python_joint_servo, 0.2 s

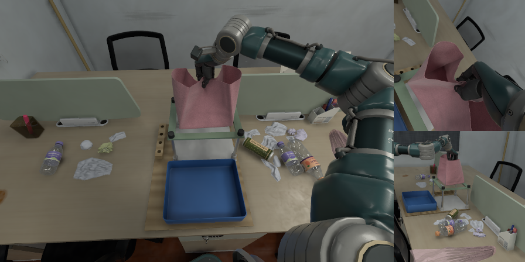R joints 98 64 -90 98 77 -63 29, 604 -276 1113, 1 0 -100, 99 15 1, 0, tips 17 43 122, 22 54 127, 4 47 125, -13 47 122, -27 49 110. Torso joints 750. Base. Head -24 49. Camera 125 -37 1469, 60 -26 -76, -41 -91 0
arm.servo_j([1.706, 1.124, -1.571, 1.712, 1.344, -1.098, 0.499])
arm.gripper.move(0.000)
arm.move_thumb(0.017, 0.043, 0.122)
arm.move_index(0.022, 0.054, 0.127)
arm.move_middle(0.004, 0.047, 0.125)
arm.move_ring(-0.013, 0.047, 0.122)
arm.move_little(-0.027, 0.049, 0.110)
torso.move(0.750)
base.move(0.000, 0.000, 0.000)
head.move(-0.419, 0.854)

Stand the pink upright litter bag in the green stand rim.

arm.servo_j([1.689, 1.126, -1.575, 1.718, 1.331, -1.082, 0.506])
arm.move_thumb(0.021, 0.075, 0.104)
arm.move_index(0.018, 0.026, 0.113)
arm.move_middle(0.005, 0.037, 0.119)
